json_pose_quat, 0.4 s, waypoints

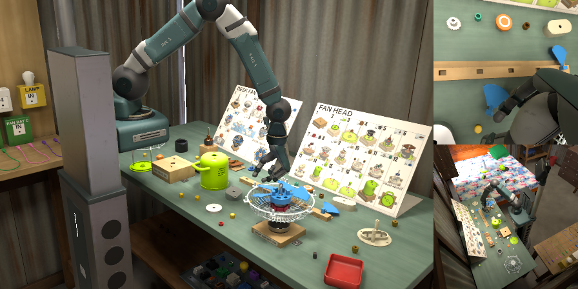R 354 -299 89, -44 41 -80, 58 -54 -60, 13, tips 19 16 125, 21 49 123, 5 40 64. Base. Camera -470 -1103 615, 58 74 -33, 79 -62 0
{"arm": {"position": [0.354, -0.299, 0.089], "rotation": [0.291, -0.870, -0.378, 0.127], "gripper": 0.013, "thumb": [0.019, 0.016, 0.125], "index": [0.021, 0.049, 0.123], "middle": [0.005, 0.040, 0.064]}, "base": [0.000, 0.000, 0.000]}

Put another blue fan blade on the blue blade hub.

{"arm": {"rotation": [0.292, -0.871, -0.375, 0.125], "gripper": 0.002, "thumb": [0.028, 0.029, 0.125], "index": [0.021, 0.045, 0.120], "middle": [0.006, 0.040, 0.064]}}
